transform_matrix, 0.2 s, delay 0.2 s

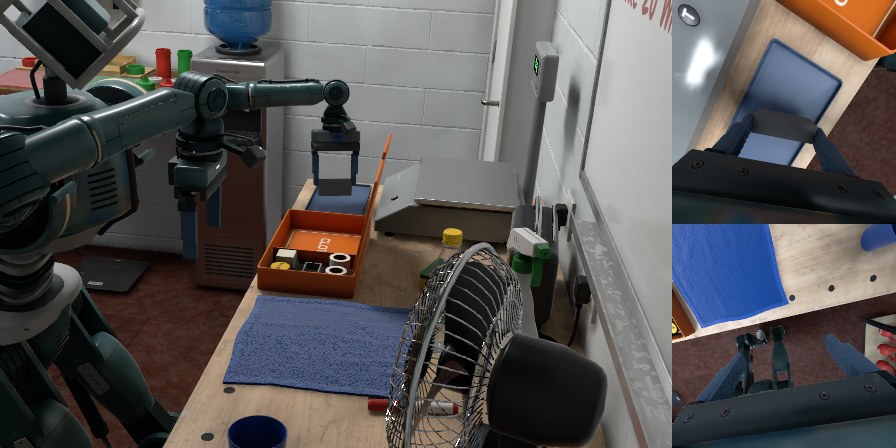R 351 -224 1122, 0 0 -100, 0 -100 0, 110. L 448 552 953, 5 -16 -99, -96 -28 0, 79. Base. Camera 685 -1337 1612, -11 92 -38, 99 14 4
right matrix: 1.000 0.000 0.000 0.351 0.000 -1.000 0.000 -0.224 0.000 0.000 -1.000 1.122; gripper: 0.110
left matrix: 0.271 -0.961 0.046 0.448 -0.948 -0.275 -0.162 0.552 0.168 0.001 -0.986 0.953; gripper: 0.079
base: 0.000 0.000 0.000

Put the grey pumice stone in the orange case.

left matrix: 0.455 -0.882 0.120 0.448 -0.869 -0.469 -0.159 0.487 0.196 -0.032 -0.980 0.985; gripper: 0.073
